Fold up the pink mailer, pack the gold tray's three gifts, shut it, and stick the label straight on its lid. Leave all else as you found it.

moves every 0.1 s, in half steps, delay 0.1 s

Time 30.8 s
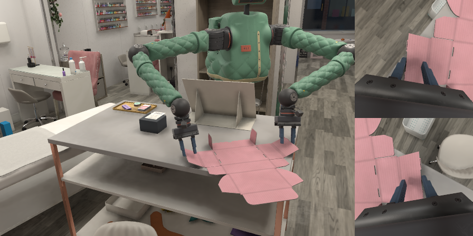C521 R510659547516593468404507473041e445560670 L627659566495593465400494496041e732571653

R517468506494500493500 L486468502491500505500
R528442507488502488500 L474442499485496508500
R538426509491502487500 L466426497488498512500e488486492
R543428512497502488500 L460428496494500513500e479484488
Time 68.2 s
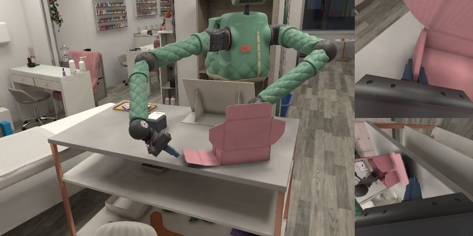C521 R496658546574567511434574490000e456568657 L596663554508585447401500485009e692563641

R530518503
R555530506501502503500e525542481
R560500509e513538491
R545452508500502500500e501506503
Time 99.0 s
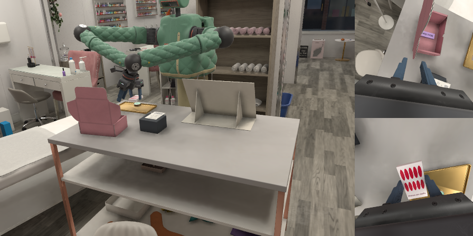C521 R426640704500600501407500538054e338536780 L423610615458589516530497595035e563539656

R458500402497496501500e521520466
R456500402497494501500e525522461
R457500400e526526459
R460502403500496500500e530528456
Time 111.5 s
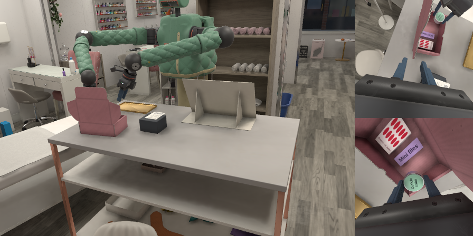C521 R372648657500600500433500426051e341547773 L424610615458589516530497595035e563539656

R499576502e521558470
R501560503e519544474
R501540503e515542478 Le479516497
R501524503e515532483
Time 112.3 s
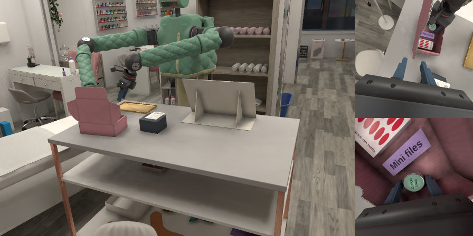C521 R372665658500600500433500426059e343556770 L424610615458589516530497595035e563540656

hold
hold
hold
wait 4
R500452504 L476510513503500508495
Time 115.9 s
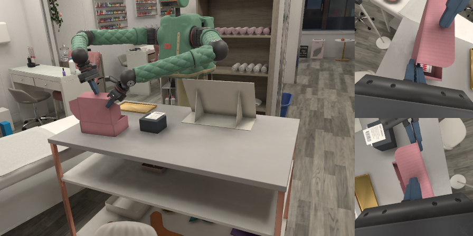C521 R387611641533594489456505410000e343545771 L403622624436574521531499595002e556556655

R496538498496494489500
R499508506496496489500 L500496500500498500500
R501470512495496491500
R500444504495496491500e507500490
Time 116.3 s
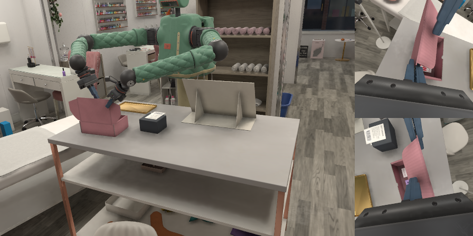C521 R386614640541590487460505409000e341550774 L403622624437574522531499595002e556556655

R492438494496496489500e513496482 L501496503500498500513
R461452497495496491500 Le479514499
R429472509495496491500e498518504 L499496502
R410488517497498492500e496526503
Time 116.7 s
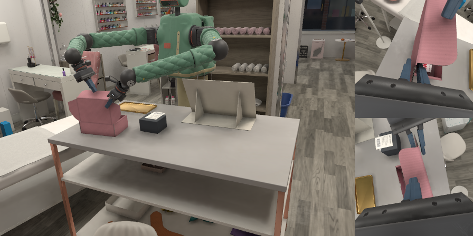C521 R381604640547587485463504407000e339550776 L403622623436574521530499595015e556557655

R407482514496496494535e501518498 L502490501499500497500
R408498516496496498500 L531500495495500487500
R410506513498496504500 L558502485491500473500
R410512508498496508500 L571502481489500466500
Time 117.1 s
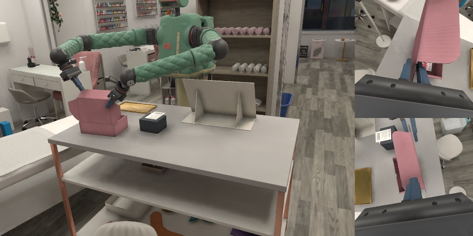C521 R362603643550585485466503406010e336552780 L407623622441578520530499595015e557551655

R410514504500494509500 L569500482489500466500
R409518505501494512500e529506458 L545500488494500480500e479490499
R415518506501496512500e530502456 L517498497497500492500e476496500
R445508505e528506460 L504498502e472506498
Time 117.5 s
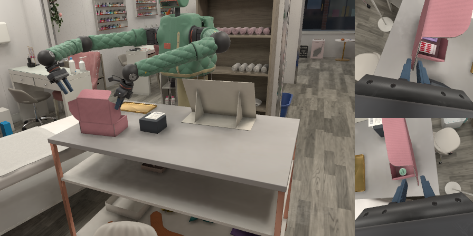C521 R343607644545588487469501405035e338552778 L418623619456589515530499595015e558545655

Le479512499
hold
L503496504500500500485
L501498503
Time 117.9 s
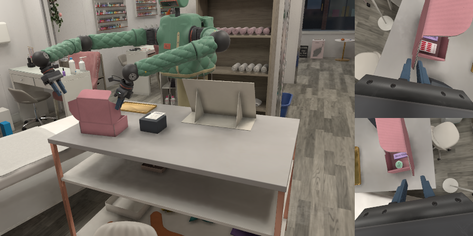C521 R338608644544589487469501405035e338551778 L418623619457589515530499595015e558544655

hold
R501498503500498500500
R501498503
hold
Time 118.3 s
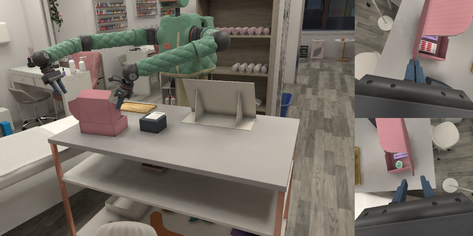C521 R338608644544589487470501405035e338551777 L418623619457589515530499595002e558544655

hold
hold
R515522505500502500500
R530548507500504500500
R533560505
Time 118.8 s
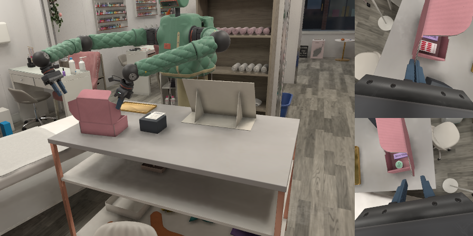C521 R340611644543589487469501405035e337554778 L418623619457589514530499595002e558544655

R529552499
R524540496
R517530497e524524472
R512516499
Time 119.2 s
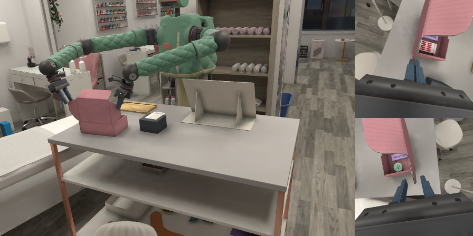C521 R345622643543589487469501405035e338559777 L417623619457589515530499595002e558545655

hold
R501496503
R498496504499500502465
hold
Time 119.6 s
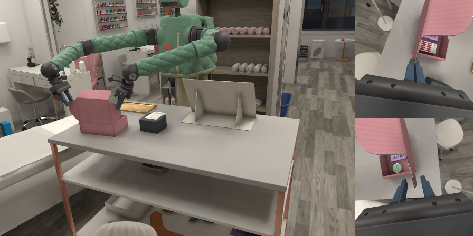C521 R346623643543589487469501405035e338559777 L418623619457589515530499595002e558545655

R501496503
hold
hold
hold
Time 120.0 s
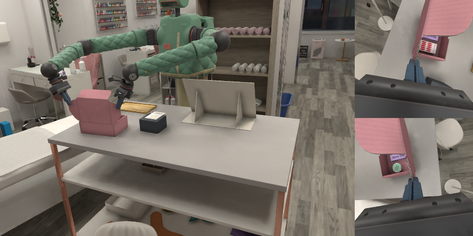C521 R346623643543589487469501405002e338559777 L418623619457589514530499595002e558545655

R503498504500504500500 L501498503500498500500
R504498506501516498500 L502498510501484498500
R507496512503530499500 L504498515503470499500
R508496515503538499500 L504496520504464497500e488480501
R510498516503542499500 L501496521504462497500
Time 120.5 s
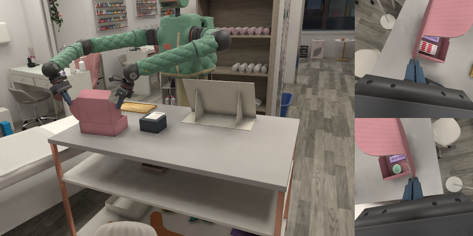C521 R347623644540590482455502411002e335558783 L418623620455589509516498599002e560541656

R509498513503542499500e492494512 L498496519504460497500
R509496513503540499500 L499496517504460497500
R512496512504540500500 L497496516504458497500
R512496512502540501500 L494496517502460496500e463470503
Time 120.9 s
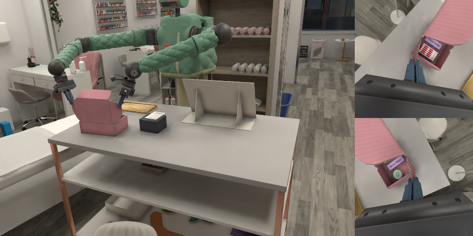C521 R348623647534590472431504427002e331554789 L418623624455590498488496599002e560533657

R515496511502540501500 L493496519502460496500e458464504
R515496511502540501500 L493496519502460496500
R517496510501540503500 L493496519500460496500
R517496510501540503500e504478495 L491498518499460497500
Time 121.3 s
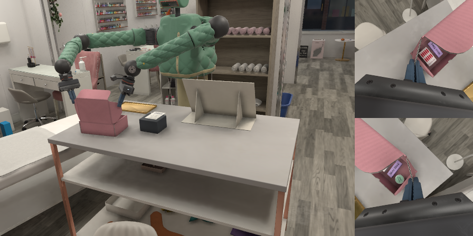C521 R351623649524591465413504451002e328549794 L417623627459590486460496592002e555523658

R518496509501540503500e508476488 L491498518501460498500
R519496507501538503500e510480483 L492496516501460498500e460518496
R520498505502538501500e512484479 L490496515502460496500e461526495
R521496503501540503500e515482474 L490498513501460498500e453518497
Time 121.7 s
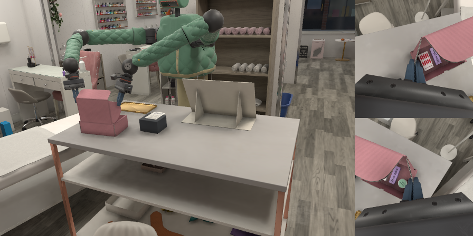C521 R354623650512591460403503477002e329541795 L415623630466591475435497576002e549521659

R521496503501540503500e516482472 L487498514501460498500e441502503
R519498502501540503500e520484467 L487498514501460498500e438500504
R519498502502540501500e522486464 L485498513501460498500
R519496502502538501500e523488460 L486498511501460498500
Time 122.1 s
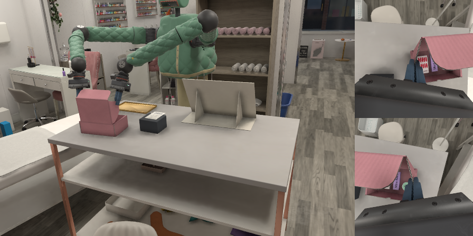C521 R358623650498591459400501507002e331535792 L412623632476591466416499554002e539518660

R521498499501540503500 L487498509501460498500
R519498498499538502500 L487498509498462499500
R519500502494532504500 L490502513493468501500
R516506512485522504500 L496506518485476504500
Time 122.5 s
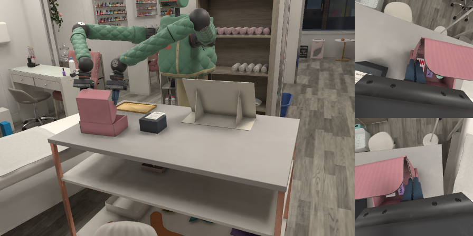C521 R361623650486591461406500534002e334531787 L409623634488591459404500529002e529516662

R514512522474512508500 L503512526476488509500e480532495
R512516530468504511500 L509516533468498511500e492546489
R513520533464500511500 L511520532463500513500e488540492
R512524530464498511500 L510522529463500513500e485550490
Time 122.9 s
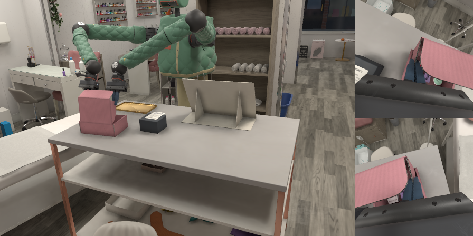C521 R363626654476580445409502541002e330534794 L410626639486580442402498521002e528520662

R509526528464498511500 L509524527461502512500e486568487
R510530525463496513500 L512528526462504511500e484572488
R509530524465496514500 L512530521460506510500e488582488
R508532521465496514500 L510530520460506510500e485590489
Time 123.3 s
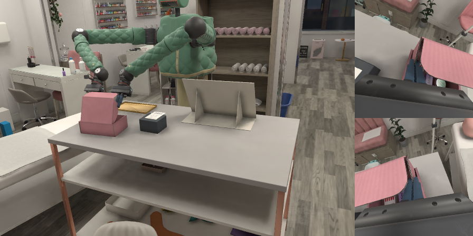C521 R365631660471559425408504539002e324550804 L412631644479560423403496524002e527532659

R507534519465494514500 L510530516462504511500e492602489
R506534516464496516500 L510532516460504510500e485598495
R506536516464496516500e502602519 L508534515460504510500e475590497
R505532513465496514500e507590514 L507530514463504509500e482592505
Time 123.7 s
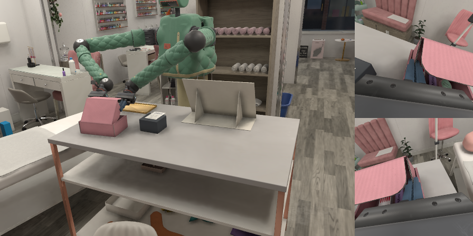C521 R366638663468534412406504535002e322570811 L413638648473534410404497528002e524550658

R505518509478498509500e509558504 L506516510477502507500e491566500
R506508505e507530494 L506508507e496538503
R504498502
hold
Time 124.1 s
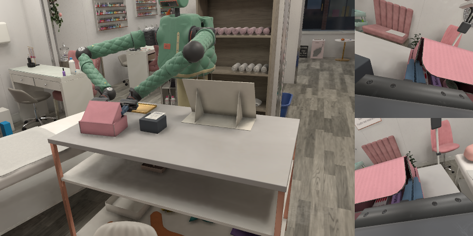C521 R366642665468521408406503534002e323576813 L414642649471521407404497529002e524557658

L502498501500500500516
L504498500
L507498499
hold
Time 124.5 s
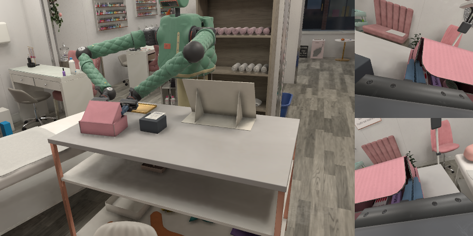C521 R366642665468521408406503533002e323576813 L414642649471521407404497529002e524558658

L509494504
L521486534501504498500e503494499
L535478561503508495500e512484497
Re504504491 L539474539507514486500e537470493
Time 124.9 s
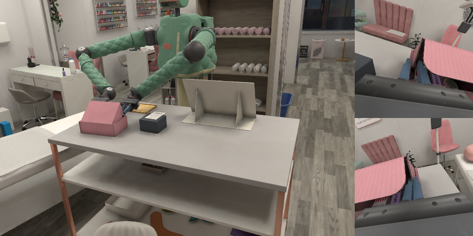C521 R366642665468521408406503534002e323577813 L417641653469522407405498531018e527555658

L535476497509520480500e567472490
L533482473514524476500e589480489
L528484469514524476500e593488491
L519486465512526475500e587490495
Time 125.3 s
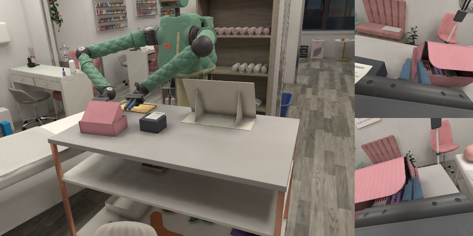C521 R366642665468521408406503534002e323576812 L424637653461534414411509544018e544549655

L509488462512526475500e563478499
L500494462514524476500e539468501
L493492459514524476500e528472502
L491500458512526475500e526484501
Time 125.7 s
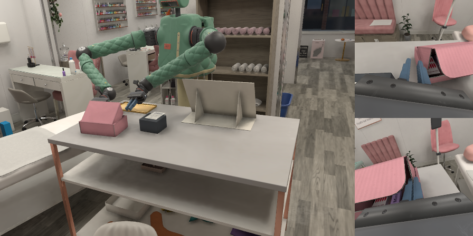C521 R366642665468521408406503534002e323576812 L425635645454548426423520561018e555543655

L492500456512526475482
L493494455514526476500
L493496459514524476500e494462504
L492496461514524476500e488478503
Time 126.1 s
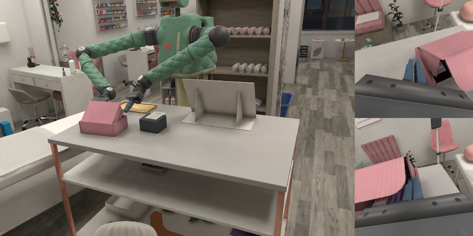C521 R366642665468521408406503534002e323576812 L423635636452563440440526576000e558535656

L490498464512524475500e484486501
L480498464512526475500e464488501
L470502470512526475500e449492500
L461504475514526476500e434502500
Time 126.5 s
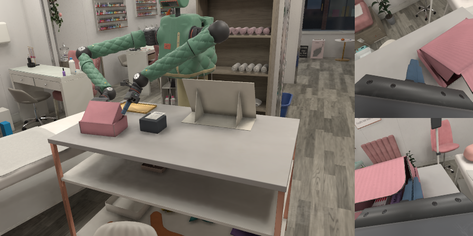C521 R366642665468521408406503534002e323576813 L419636628455577454460528587000e554532657

L458504476512524475500e432516499
L458504478512524475500e430532498
L459506478512524475500e425534500
L459506478514526476500e419530503
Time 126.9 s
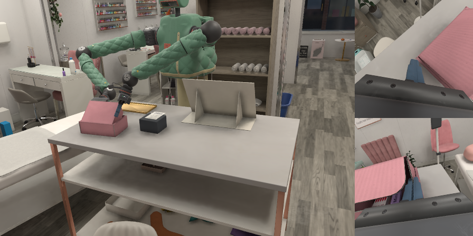C521 R366642665468521408406503534002e323576813 L410637622463588469481525595000e542534657

L457506479514526476500
L452510488512526475500
L449516500511526477500
L443526513511526477500
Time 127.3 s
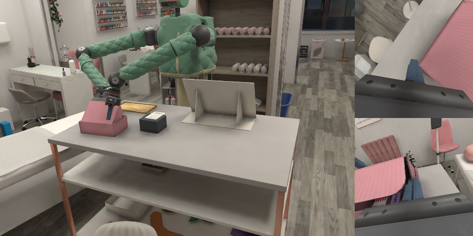C521 R366642665468521408406503534002e323576813 L400640619475595483503518598000e526539658

L438534524512524475500e374566529
L434538531512524475500e362564539
L436538532511524477500
L451548528509520480500
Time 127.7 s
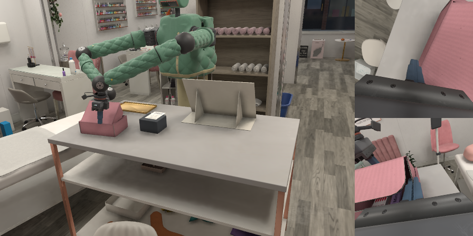C521 R366642665468521408406503534002e323576813 L386647623491599496522506597000e503549665

R504498500500500500516 L468560525507514486500
R502496501 L485558517503508493500
R499496502 L498544508e454554522
L505524503e470532517
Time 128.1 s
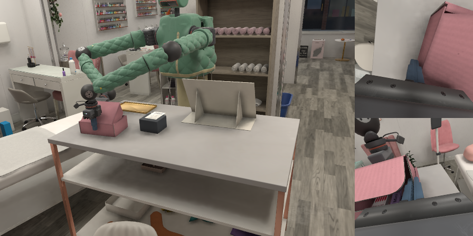C521 R366642665468521408406502534018e323576813 L380659628500600501531499595000e493559669

R503494508 L505510503497500501500e473524514
R510486540501500498500 Le479522512
R514476573505500498500
R501456578516498499500e479454554
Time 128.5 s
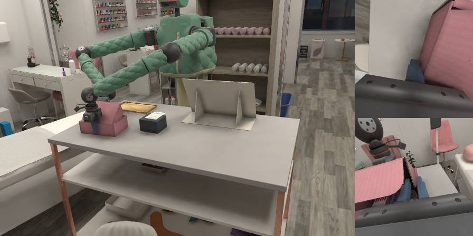C521 R366641670468522408406503534018e321574819 L380661628500600501532499595000e492559670

R488440558526496497482e479420543
R488420534530496492500e486398524
R503414512530498492500e494398499
R524410491525500494500e506404469 Le477522511
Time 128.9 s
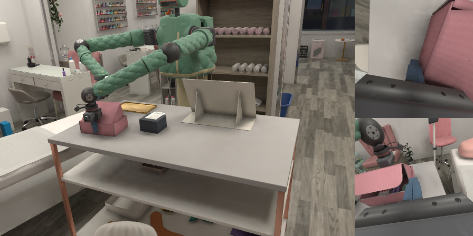C521 R365628681471539413405501532000e317555827 L380661628500600501532499595000e492559670

R550426479520500494500e514424447 L504500500
R575450469512500497500e523458423
R591478466e528490409
R599496465e530504404
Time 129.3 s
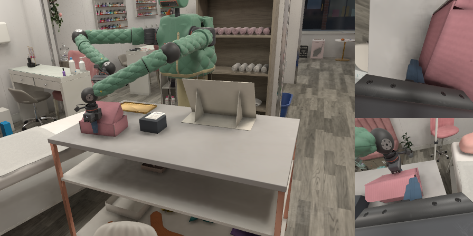C521 R376616677472550418405500532000e321545814 L380661628500600501531499595000e492559670

R593502467e534510405
R571532472e531534420
R545558475e526550437
R518544486e514536465
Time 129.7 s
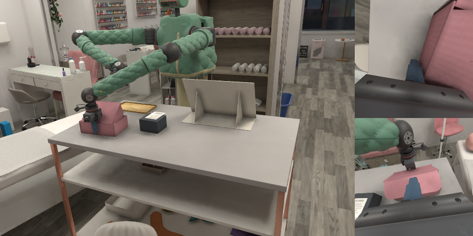C521 R392620670472550418405500532000e326549799 L380661628500600501532499595000e492559670

R506514496e504516486
Le481526511
hold
hold
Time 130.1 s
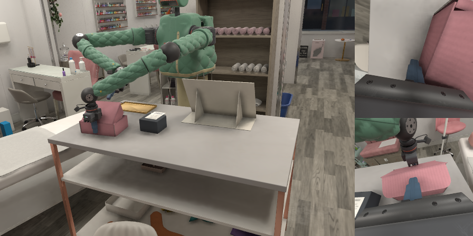C521 R393625668472550418405500532000e327552797 L380661628500600501532500595000e492559670

hold
hold
hold
R504496500
hold
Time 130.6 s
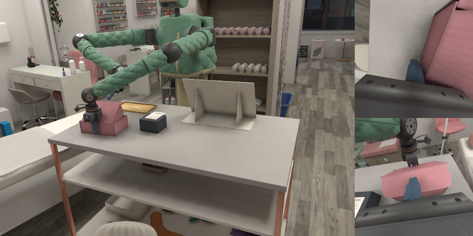C521 R393625668472550418405500532000e327551797 L380661628500600501531499595000e492559670

R505498498
R504498500
hold
hold
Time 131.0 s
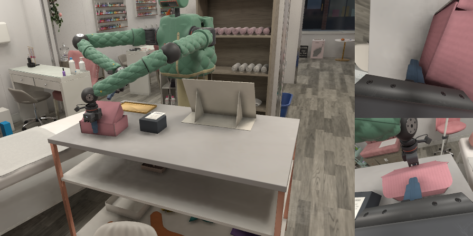C521 R394625668472550418405500532000e327551797 L380661628500600500531500595000e492559670

R504518500e507514486 L506498507
R506538496e510526478 L508500511500502500500
R504542491 L509502509
R500534487 L505504503
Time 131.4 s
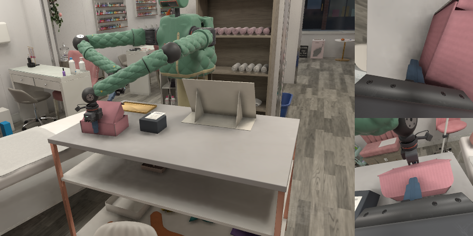C521 R394631667472550418405500532000e328555795 L381662629500600501532499595000e493559669

R496526485 L504504500
R496526485 L504504502
R497524488e511520481 L504504502
R499524488e511518481 L502506501497500501500
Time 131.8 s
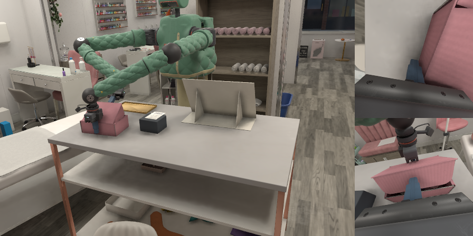C521 R393637664472550418405500532000e329558793 L381662629500600501532499595000e493560669

R501526494e510522485 L502508496489500504500
R504530502e507528490 L501508494481500507500
R504532506e505530494 L499504488473500509500
R503528508e505524494 L498500486468500511500
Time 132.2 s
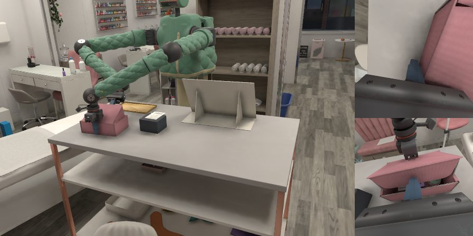C521 R393643665472550418405500532000e329562792 L380663628497600492532508594000e494557669

R503516508e504520495 L498498486466500511500
R506498507500502500500e502506496 L498496486468502511500
R508484520e498500504 L497496488471502510500e497506501
R511474528e492492512 L501498489473500509500e502522496
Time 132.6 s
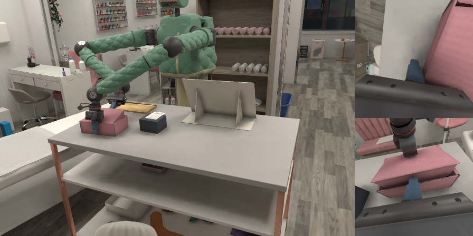C521 R394644667472550418405500533000e329563793 L379661624491596473531529591000e495551668

R509462522e492486512 L501498494478500509500e496522498
R505458504e497478501 L500498496484500506500
R494474475e507490486 L501500498489500504500
R488506455e512508475
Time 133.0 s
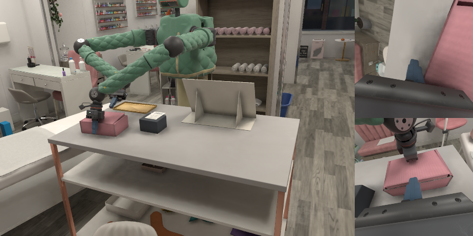C521 R394638668472550418405500533000e328560794 L379661623488592463529539587000e497551667

R490528460e516522472
R498538481e510530483
R499534497e507526490
R501524503
